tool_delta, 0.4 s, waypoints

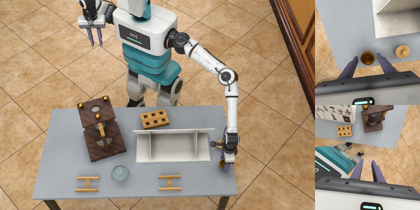R -346 1150 1321, 0 100 0, -100 0 -2, 32. L 331 1611 845, 0 100 0, -2 0 100, 76. Base. Camera 1655, -2 79 62, 100 2 0

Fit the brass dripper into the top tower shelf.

R500499500501501500500 L500500500500500500460 B500500500
